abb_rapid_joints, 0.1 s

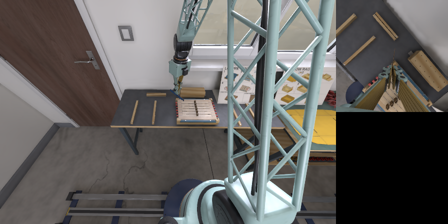R joints -11 33 110 1 36 -30, 733 138 145, 1 2 -100, 64 -77 0, 2. Torso joints 13. Base. Head 0 50. Camera 57 210 707, 64 0 -77, 0 -100 0
MoveAbsJ [-10.8,33.0,109.9,1.4,36.1,-30.4], vmax, fine, tool0;
g_MoveTo 1.5;
Set_torso [12.5];
Set_base [0.0,0.0,0.0];
Set_head [0.0,50.3];

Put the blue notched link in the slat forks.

MoveAbsJ [-7.3,30.7,114.5,-0.2,34.9,-17.7], vmax, fine, tool0;
g_MoveTo 0.0;
